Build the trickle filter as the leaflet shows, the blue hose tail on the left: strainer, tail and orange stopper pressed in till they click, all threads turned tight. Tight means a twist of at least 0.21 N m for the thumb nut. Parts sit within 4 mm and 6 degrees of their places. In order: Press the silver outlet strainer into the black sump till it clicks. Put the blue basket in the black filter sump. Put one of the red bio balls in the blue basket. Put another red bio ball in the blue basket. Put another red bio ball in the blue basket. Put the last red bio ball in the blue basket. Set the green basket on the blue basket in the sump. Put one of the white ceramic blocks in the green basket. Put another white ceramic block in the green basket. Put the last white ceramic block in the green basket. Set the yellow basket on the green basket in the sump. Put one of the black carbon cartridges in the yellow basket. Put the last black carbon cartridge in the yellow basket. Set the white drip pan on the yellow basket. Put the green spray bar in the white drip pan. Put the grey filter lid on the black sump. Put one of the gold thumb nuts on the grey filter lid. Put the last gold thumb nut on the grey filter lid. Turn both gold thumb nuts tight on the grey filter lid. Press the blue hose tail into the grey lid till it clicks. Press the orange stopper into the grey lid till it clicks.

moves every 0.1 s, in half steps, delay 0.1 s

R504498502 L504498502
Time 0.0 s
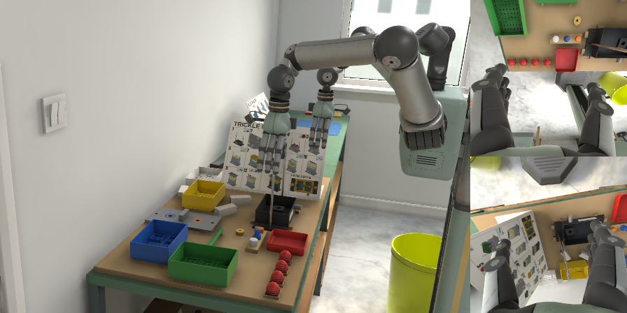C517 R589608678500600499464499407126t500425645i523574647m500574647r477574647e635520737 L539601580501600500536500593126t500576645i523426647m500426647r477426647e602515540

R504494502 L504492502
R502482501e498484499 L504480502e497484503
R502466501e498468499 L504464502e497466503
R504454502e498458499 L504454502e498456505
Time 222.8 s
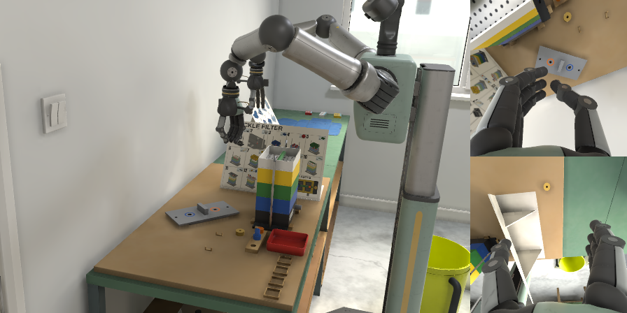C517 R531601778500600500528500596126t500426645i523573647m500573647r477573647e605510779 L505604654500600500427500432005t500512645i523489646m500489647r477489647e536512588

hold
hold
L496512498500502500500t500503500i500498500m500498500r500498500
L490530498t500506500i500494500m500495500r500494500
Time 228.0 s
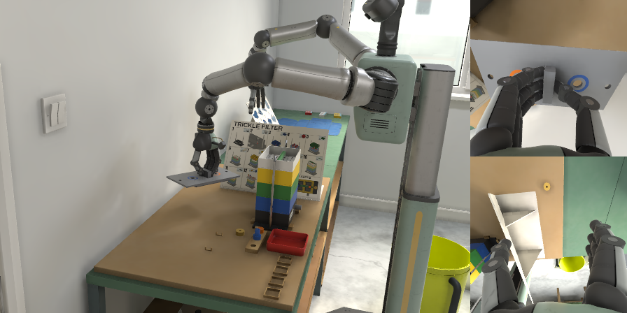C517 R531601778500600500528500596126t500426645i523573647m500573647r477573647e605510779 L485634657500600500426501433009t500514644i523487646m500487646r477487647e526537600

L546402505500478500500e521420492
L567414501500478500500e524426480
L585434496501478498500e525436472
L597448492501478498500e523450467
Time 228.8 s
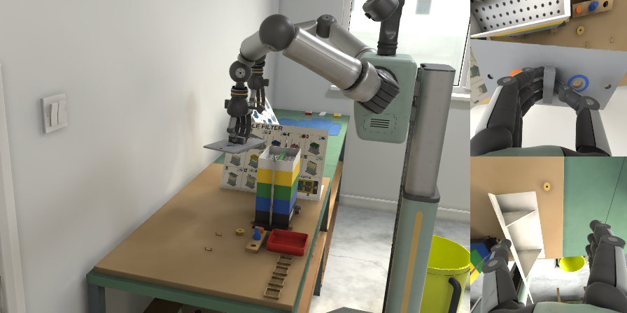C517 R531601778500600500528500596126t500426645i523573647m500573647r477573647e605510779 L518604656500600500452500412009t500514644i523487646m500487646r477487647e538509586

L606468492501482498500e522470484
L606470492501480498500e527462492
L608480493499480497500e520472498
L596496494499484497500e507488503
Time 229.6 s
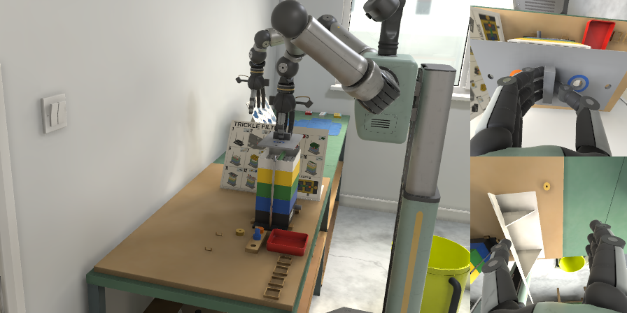C517 R531600778499600500528500596126t500426645i523573647m500573647r477573647e605510779 L551600654500600500472500404009t500514644i523487646m500487646r477487647e542503584

hold
Lt500470482
hold
L502504501503500499500
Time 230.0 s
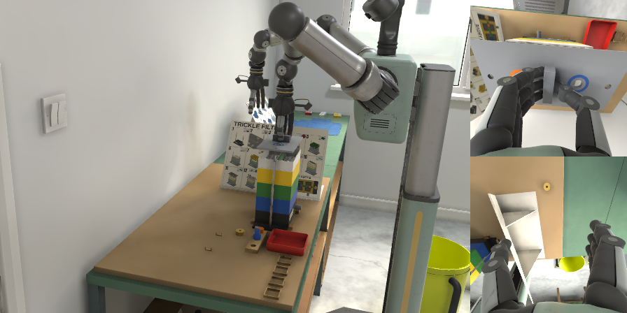C517 R531601778499600500528500596126t500426645i523573647m500573647r477573647e605510779 L551602654500600500471500404009t500514644i523487646m500487646r477487647e541504584

L500510500507500499500
L501516498507500499500
L503518497
L503516497
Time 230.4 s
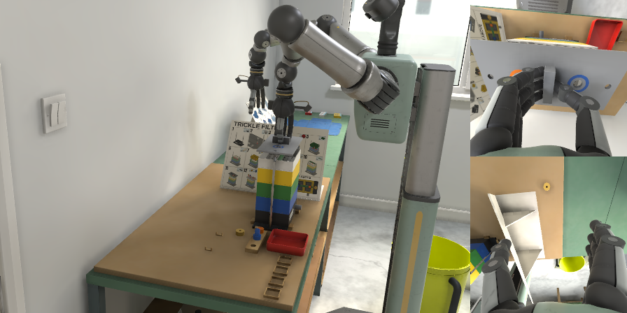C517 R531601778500600500528500596126t500426645i523573647m500573647r477573647e605510779 L551605654501600504471504404009t500514644i523487646m500487646r477487647e540507582

L503512499
L503506499
hold
hold
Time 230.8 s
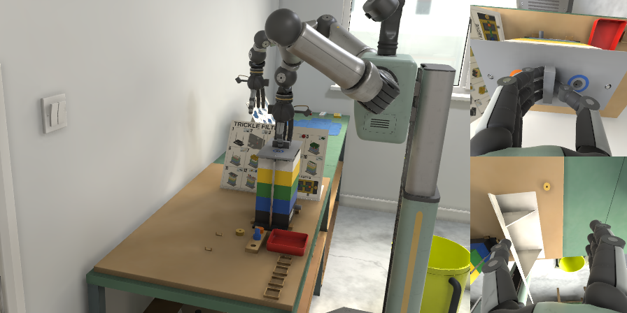C517 R531601778499600500528500596126t500426645i523573647m500573647r477573647e605510779 L551607654501600504471504404009t500514644i523487646m500487646r477487647e539508583

Rt500502500i500499500m500499500r500498500 L503504499
Rt500505500i500495500m500495500r500495500 L503512499
Rt500509500i500492500m500492500r500492500 L501516498
Rt500511500i500490500m500490500r500490500 L501514498
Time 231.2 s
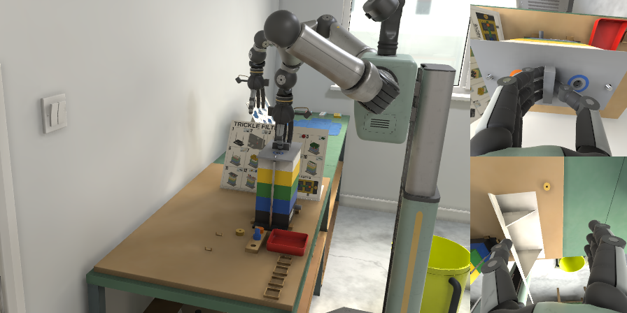C517 R531600778499600500528500596123t500429645i523570647m500570647r477570647e605510779 L551609654501600504471504404009t500514644i523487646m500487646r477487647e538509583

Rt500510500i500490500m500489500r500489500
Rt500508500i500490500m500489500r500489500 L503500497
Rt500506500i500490500m500489500r500489500
Rt500505500i500490500m500489500r500489500
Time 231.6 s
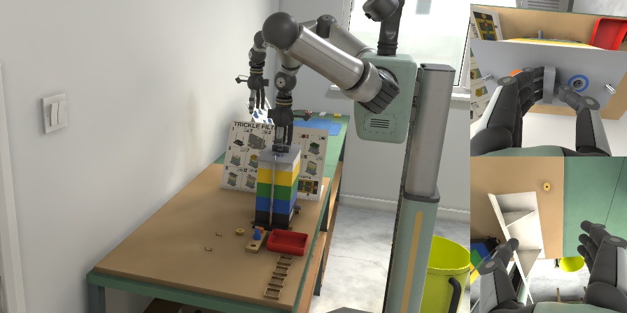C517 R531601778500600500528500596099t500440645i523558647m500557647r477557647e605510779 L551611654501600504471504404009t500514644i523487646m500487646r477487647e537510584

Rt500506500i500490500m500489500r500489500
Rt500507500i500490500m500489500r500489500
Rt500508500i500489500m500489500r500489500
R502496496t500509500i500489500m500489500r500489500
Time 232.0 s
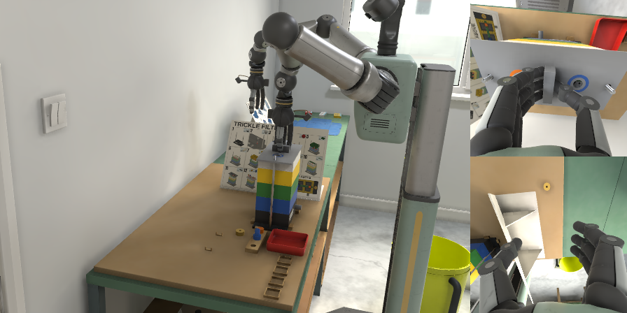C517 R531601778499600500528500596081t500446646i523546647m500544647r477544647e605510779 L551611654501600504471504404009t500514644i523487646m500487646r477487647e537510584

Rt500509500i500489500m500488500r500488500
Rt500510500i500489500m500495500r500495500
Rt500510499i500495499m500495499r500495499
Rt500509499i500495499m500496499r500497499
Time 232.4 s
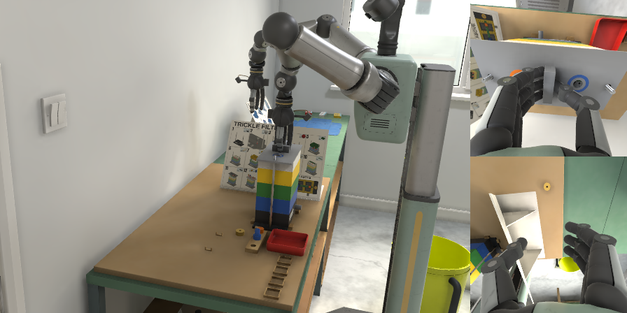C517 R531600778499600500528500596061t500455646i523533647m500534647r477533647e605510779 L551611654501600504471504404009t500514644i523487646m500487646r477487647e537510584

Rt500510500m500497500r500497500
Rt500501500i500499500m500499500r500499500
Rt500511498i500493499m500493499r500493499
Rt500501500i500500501m500499500r500499500
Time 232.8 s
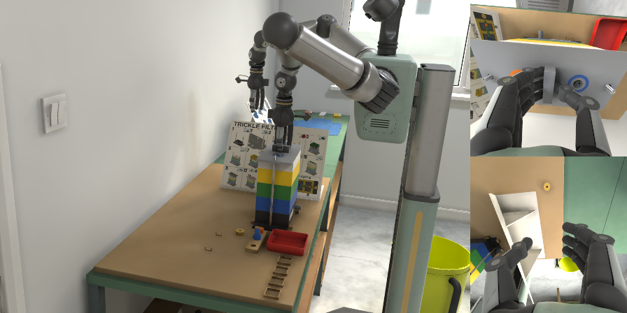C517 R531600778499600500528500596049t500464645i523530646m500530646r477530646e605510779 L551611654501600504471504404009t500514644i523487646m500487646r477487647e537510584

R501502498t500504500 L503500499t500480490i500513495m500513495r500514494
R497514501i500502501 Lt500495498i500503499m500503499r500503499
R490532502t500502500 Lt500501500i500499500m500499500r500499500
R483558504m500501500e468544503
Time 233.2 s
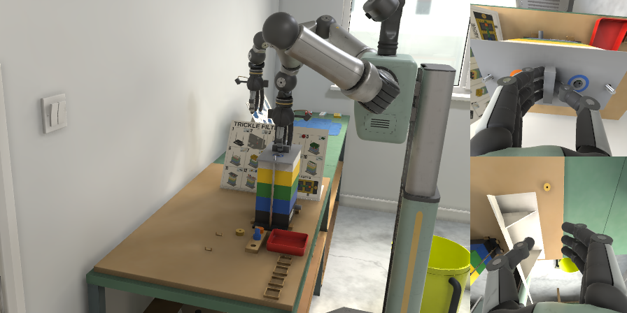C517 R530603778499600500528500596044t500467645i523530647m500529646r477529646e604511779 L551611654501600504471504404011t500515644i523486646m500487647r477487647e537510584

R476578505e461560505 L501500498t500501500i500499500m500499500r500499500
R472590505e456566501 Li500499500m500499500r500499500
R469592506e456568496 Lt500503500i500496500m500497500r500497500
R471594507e456570492 Lt500506501i500494500m500494500r500494500
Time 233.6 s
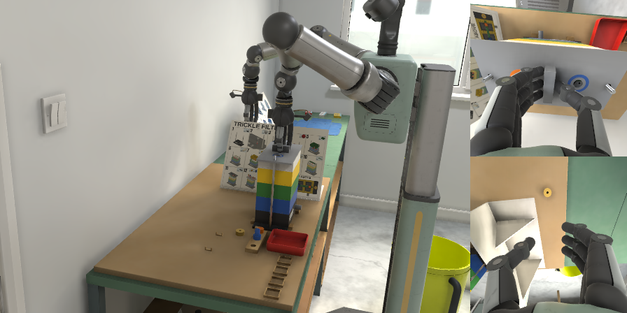C517 R524620779500600500528500596044t500468645i523530647m500530646r477529646e597522780 L551611654501600504471504404014t500517644i523485647m500485647r477485647e537510584

R471592507e457574488 L503494499t500508501
R471592507e457578483 L503482499t500509501
R473594506 L497466492501502498500t500505501
R473592506 L483452475500504500500t500500501e524478460
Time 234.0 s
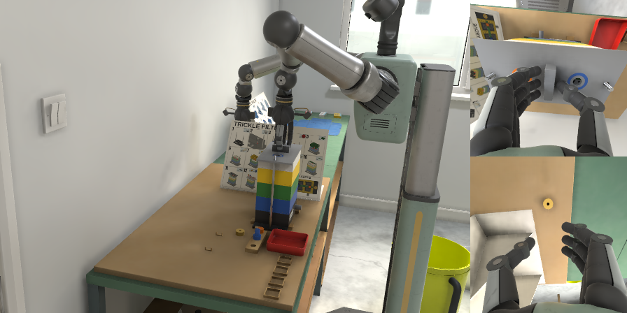C517 R517641781500600500528500596044t500468645i523530647m500530646r477529646e588537777 L551608654501600504471504404027t500524645i523479647m500479647r477480647e538509584

R472592505500502500500 L465448456499508502500t500498500
R472586505 L447466437499510502500
R474580504 L433486423498510499500
R481558503 L429498419497510501500e518520438
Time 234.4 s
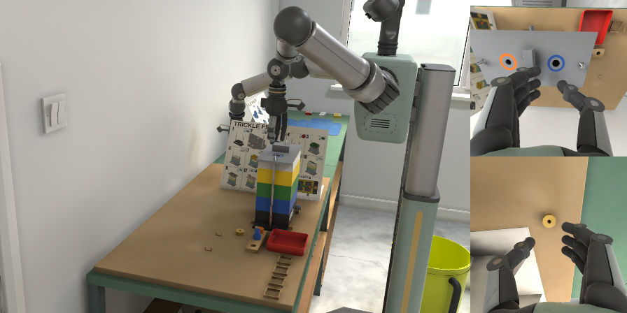C517 R511661783501600499529501596044t500468645i523530647m500530646r477529646e579553769 L542600644501600504466504406027t500523645i523479647m500479647r477479647e544506572

R488534502 L430498419497512503500e521514446
R499512502 L433498423497512503500e518516453
L433498423497512503500e515518461
L432498420497512503500e514516467
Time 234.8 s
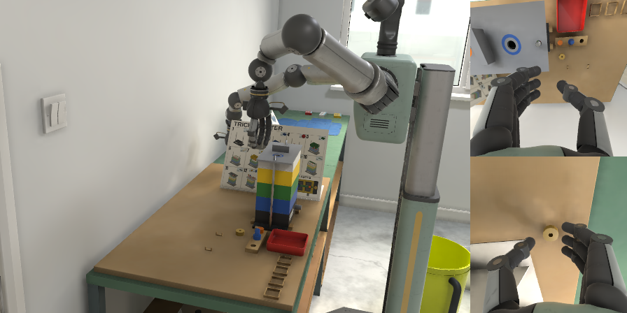C517 R509668783500600500529500596044t500468645i523530647m500530646r477529646e575562762 L524600625501600502456502410026t500523645i523479647m500479647r477479647e550512556

L433498423497510503500e511514474
L432500425497510503500e508512482
L440500432497510501500
L457498449497508501500
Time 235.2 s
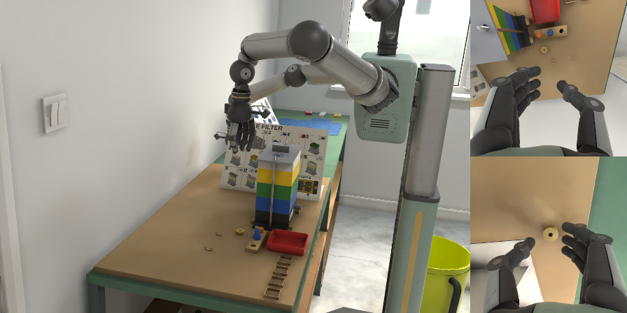C517 R509668783500600500529500596044t500468645i523530647m500530646r477529646e575562762 L510600609501600501450501414026t500523645i523479647m500479647r477479647e552515550

L474496469
L491498490
L501498498
hold
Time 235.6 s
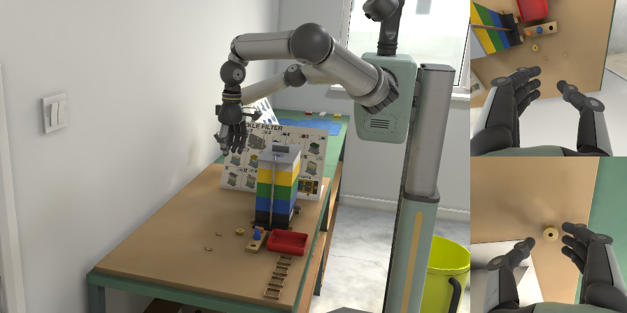C517 R509668783500600500529500596044t500468645i523530647m500530646r477529646e575562762 L506600605500600500448500415026t500523645i523479647m500479647r477479647e553516549

L502498501
R503498499
hold
L503498503
